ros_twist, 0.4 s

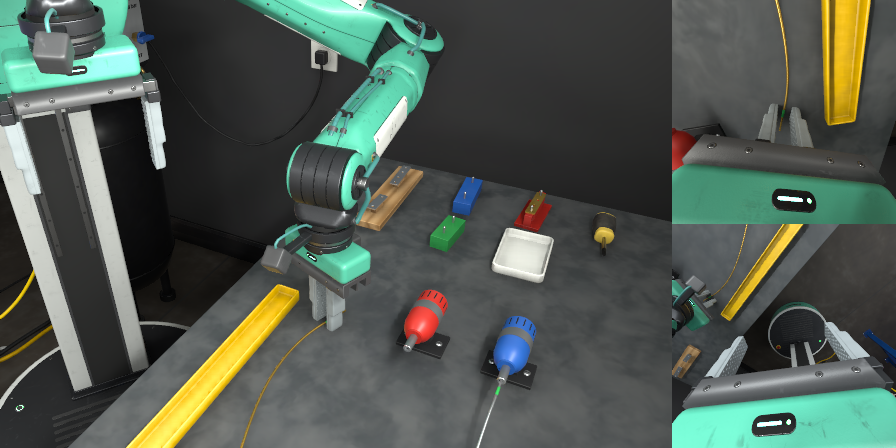R 498 48 1117, 0 0 -100, 0 -100 0, 110. L 542 283 862, 0 0 -100, -96 -27 0, 18. Camera 1092 18 1403, -75 38 -55, 45 89 0

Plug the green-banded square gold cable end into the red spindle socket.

right_twist: {linear: {x: 0.000, y: 0.000, z: 0.000}, angular: {x: 0.00, y: 0.00, z: 0.00}}
right_gripper: {position: 0.110}
left_twist: {linear: {x: 0.000, y: 0.000, z: 0.000}, angular: {x: 0.00, y: 0.00, z: 0.00}}
left_gripper: {position: 0.000}
